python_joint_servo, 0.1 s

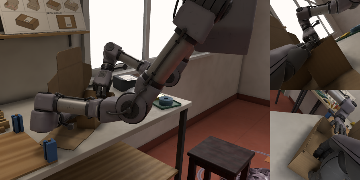R joints 20 -3 93 37 -108 -77, 489 -145 51, 3 2 -100, -2 100 2, 21, tips 15 36 123, 23 72 124, 5 73 123, -12 44 57, -28 40 52. L joints 25 4 64 76 -90 -84, 511 74 14, -5 -59 -81, -10 81 -58, 28, tips 52 -105 74, 30 -143 97, 5 -154 102, -20 -145 97, -44 -122 86. Torso joints 454. Base. Camera 10 912 472, 28 -91 -31, -95 -30 3
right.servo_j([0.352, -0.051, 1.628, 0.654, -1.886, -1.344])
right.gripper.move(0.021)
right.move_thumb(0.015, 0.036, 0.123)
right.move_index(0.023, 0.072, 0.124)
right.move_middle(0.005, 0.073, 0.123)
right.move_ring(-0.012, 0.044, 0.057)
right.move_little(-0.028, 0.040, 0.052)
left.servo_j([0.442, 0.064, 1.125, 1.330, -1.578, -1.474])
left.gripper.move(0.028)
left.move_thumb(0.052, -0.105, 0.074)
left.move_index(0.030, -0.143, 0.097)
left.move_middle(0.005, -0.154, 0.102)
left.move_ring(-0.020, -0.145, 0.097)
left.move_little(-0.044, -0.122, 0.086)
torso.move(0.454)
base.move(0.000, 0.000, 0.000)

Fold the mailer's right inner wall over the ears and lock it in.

right.servo_j([0.330, -0.039, 1.596, 0.673, -1.855, -1.344])
right.gripper.move(0.007)
right.move_thumb(0.017, 0.053, 0.117)
right.move_index(0.023, 0.069, 0.124)
right.move_middle(0.005, 0.072, 0.123)
right.move_ring(-0.012, 0.043, 0.057)
left.servo_j([0.434, 0.062, 1.122, 1.322, -1.586, -1.451])
left.gripper.move(0.029)
left.move_thumb(0.055, -0.104, 0.074)
left.move_ring(-0.020, -0.144, 0.098)
left.move_little(-0.042, -0.119, 0.090)
torso.move(0.452)
